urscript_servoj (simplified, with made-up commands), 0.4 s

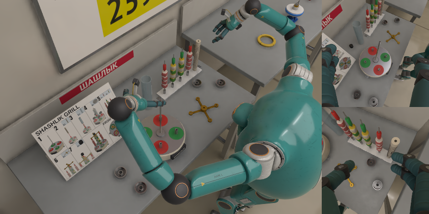R joints 32 83 13 115 -91 86 -71, 462 -374 350, 56 21 -80, 29 -96 -5, 64, tips 0 -45 145, 12 35 147, -12 35 147. L joints 87 79 -37 78 -49 92 -131, 492 256 481, 14 -73 -67, -98 -21 3, 126, tips 0 75 145, 12 -74 147, -12 -74 147. Torso joints 474. Base. Camera 91 804 1334, 31 -51 -80, -86 -51 0
right: servoj([0.5586, 1.4518, 0.2197, 2.0039, -1.5828, 1.5058, -1.2360])
right: rq_move(127)
right: set_thumb([0.000, -0.045, 0.145])
right: set_index([0.012, 0.035, 0.147])
right: set_middle([-0.012, 0.035, 0.147])
left: servoj([1.5267, 1.3737, -0.6400, 1.3690, -0.8607, 1.6056, -2.2902])
left: rq_move(0)
left: set_thumb([0.000, 0.075, 0.145])
left: set_index([0.012, -0.074, 0.147])
left: set_middle([-0.012, -0.074, 0.147])
set_torso([0.474])
set_base([0.000, 0.000, 0.0000])

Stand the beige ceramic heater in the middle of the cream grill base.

right: servoj([0.6109, 1.3758, 0.0264, 1.8317, -1.7270, 1.4020, -1.3942])
right: rq_move(167)
right: set_thumb([0.000, -0.030, 0.145])
right: set_index([0.012, 0.024, 0.146])
right: set_middle([-0.012, 0.024, 0.146])
left: servoj([1.3830, 1.2572, -0.5935, 0.9710, -0.7880, 1.7367, -2.7383])
set_base([0.000, 0.000, -0.0001])
